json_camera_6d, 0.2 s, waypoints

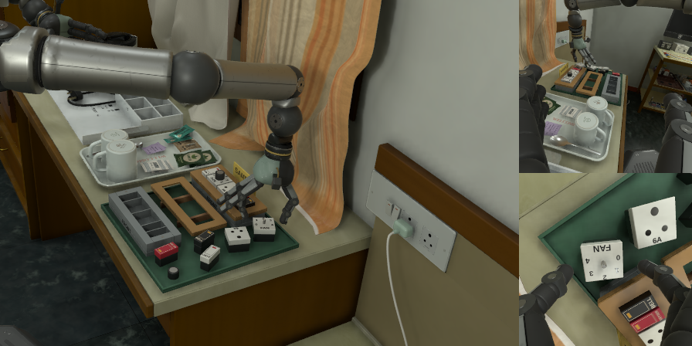R 12 96 1518, -18 91 37, -98 -13 -17, 72, tips 0 -46 145, 23 103 129, 0 44 146, -23 103 129. L -475 -333 1720, 64 50 -59, -74 20 -64, 126, tips 0 76 145, 23 -74 147, 0 -74 147, -23 -74 147. Camera 927, 8 -85 -52
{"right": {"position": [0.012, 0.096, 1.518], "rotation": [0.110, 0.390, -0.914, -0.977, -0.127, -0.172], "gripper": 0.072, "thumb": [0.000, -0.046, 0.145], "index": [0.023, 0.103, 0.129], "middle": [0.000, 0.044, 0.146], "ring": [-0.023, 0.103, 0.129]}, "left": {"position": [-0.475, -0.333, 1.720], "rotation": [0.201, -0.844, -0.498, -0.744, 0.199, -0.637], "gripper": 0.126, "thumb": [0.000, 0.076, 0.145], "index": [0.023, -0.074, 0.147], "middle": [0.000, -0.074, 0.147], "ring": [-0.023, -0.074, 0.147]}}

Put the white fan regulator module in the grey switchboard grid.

{"right": {"position": [0.011, 0.107, 1.521], "rotation": [0.110, 0.391, -0.914, -0.977, -0.126, -0.172], "gripper": 0.063, "thumb": [0.000, -0.041, 0.145], "index": [0.023, 0.102, 0.129], "middle": [0.000, 0.039, 0.146], "ring": [-0.023, 0.102, 0.129]}, "left": {"position": [-0.475, -0.333, 1.720], "rotation": [0.200, -0.844, -0.499, -0.745, 0.200, -0.637], "gripper": 0.126, "thumb": [0.000, 0.076, 0.145], "index": [0.023, -0.074, 0.147], "middle": [0.000, -0.074, 0.147], "ring": [-0.023, -0.074, 0.147]}}
